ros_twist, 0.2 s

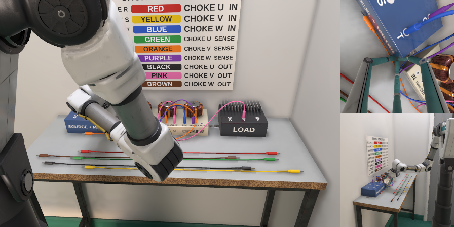R 555 -174 14, 45 -10 -89, 25 -94 23, 6, tips 0 -11 199, 8 5 199, -8 4 199. Base. Camera -383 -293 616, 86 -10 -50, -14 -99 -3

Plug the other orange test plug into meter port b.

twist: {linear: {x: -0.061, y: 0.017, z: 0.001}, angular: {x: 0.00, y: 0.00, z: 0.00}}
gripper: {position: 0.012}
thumb: {thumb_x: 0.000, thumb_y: 0.000, thumb_z: 0.000}
index: {index_x: 0.000, index_y: 0.000, index_z: 0.000}
middle: {middle_x: 0.000, middle_y: 0.000, middle_z: 0.000}
cmd_vel: {linear: {x: 0.000, y: 0.000}, angular: {z: 0.00}}
